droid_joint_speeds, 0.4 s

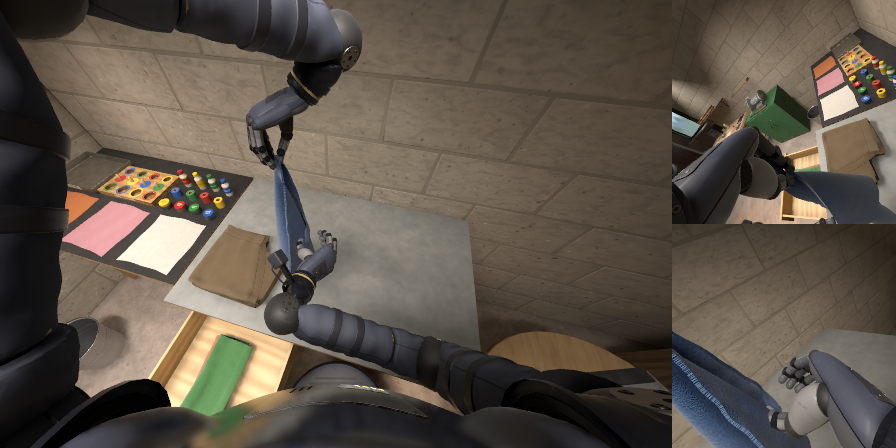R joints 17 -2 -72 104 -56 -102 147, 452 64 1133, 84 33 -42, 37 -93 0, 38, tips 15 20 125, 21 74 125, 4 73 125, -13 74 122, -28 76 109. L joints 130 0 -134 76 125 -110 143, 507 126 1348, -16 12 -98, 12 -98 -14, 0, tips 13 -37 125, 21 -50 126, 3 -51 126, -13 -47 121, -28 -49 109. Torso joints 924. Base. Head 0 53. Camera 124 0 1627, 61 0 -80, 0 -100 0

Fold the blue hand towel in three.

[0.22, 0.00, -0.07, -0.20, 0.23, -0.01, 0.19, 0.60, 0.000, 0.000, 0.000, 0.000, 0.000, 0.000, 0.000, 0.000, 0.000, 0.000, 0.000, 0.000, 0.000, 0.000, 0.000, 0.01, 0.00, 0.00, 0.01, 0.00, 0.00, 0.00, 1.00, 0.000, 0.000, 0.000, 0.000, 0.000, 0.000, 0.000, 0.000, 0.000, 0.000, 0.000, 0.000, 0.000, 0.000, 0.000, -0.002, 0.000, 0.000, 0.000, 0.00, 0.00]
